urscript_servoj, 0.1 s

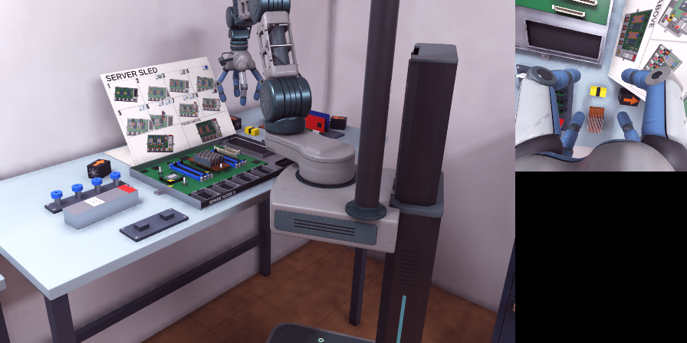R joints 34 18 21 89 0 71 7, 448 -413 151, 0 1 -100, 51 -86 -1, 93, tips 0 -56 157, 56 0 157, 0 56 157, -57 0 158. Torso joints 581. Base. Camera -149 1161 584, 30 -87 -39, -95 -32 0
servoj([0.5883, 0.3210, 0.3628, 1.5519, -0.0027, 1.2343, 0.1246])
rq_move(106)
set_thumb([0.000, -0.056, 0.157])
set_index([0.056, 0.000, 0.157])
set_middle([0.000, 0.056, 0.157])
set_ring([-0.057, 0.000, 0.158])
set_torso([0.581])
set_base([0.000, 0.000, 0.0000])

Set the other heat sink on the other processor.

servoj([0.6808, 0.3146, 0.4772, 1.3859, 0.0085, 1.2761, 0.0634])
set_thumb([0.000, -0.057, 0.157])
set_base([0.000, 0.000, 0.0002])
